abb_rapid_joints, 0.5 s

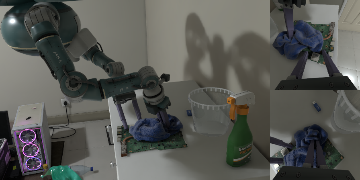R joints 17 38 -8 83 58 -78 143, 397 -283 987, 31 32 -89, 62 -78 -6, 6. L joints 38 -13 -76 61 -139 44 -11, 292 -223 968, 15 -64 -76, -97 -22 0, 50. Torso joints 738. Camera 124 -1236 1512, 16 91 -37, 98 -20 -6
T_ROB_R: MoveAbsJ [17.2,38.2,-7.8,82.6,57.6,-77.6,142.6], vmax, fine, tool0;
T_ROB_R: g_MoveTo 5.6;
T_ROB_L: MoveAbsJ [38.3,-12.7,-75.9,60.5,-138.5,44.1,-11.0], vmax, fine, tool0;
T_ROB_L: g_MoveTo 49.6;
Set_torso [738.0];

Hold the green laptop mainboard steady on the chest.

T_ROB_R: MoveAbsJ [14.7,39.9,-6.4,81.6,58.1,-76.7,140.3], vmax, fine, tool0;
T_ROB_R: g_MoveTo 4.5;
T_ROB_L: MoveAbsJ [37.4,-12.9,-76.9,58.9,-139.5,44.8,-10.4], vmax, fine, tool0;
Set_torso [736.1];
